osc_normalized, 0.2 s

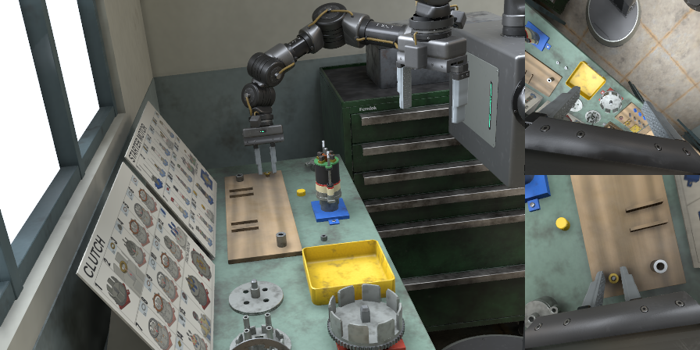R 589 -336 834, 0 38 -93, 100 1 1, 28. L 319 271 1160, 0 0 -100, -47 88 0, 110. Base. Camera 638 1266 1490, -2 -92 -39, -99 6 -10

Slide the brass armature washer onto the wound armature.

[-0.003, 0.000, -0.002, 0.000, 0.000, 0.000, 1.00, 0.000, 0.000, 0.000, 0.000, 0.000, 0.000, -1.00, 0.000, 0.000, 0.000]
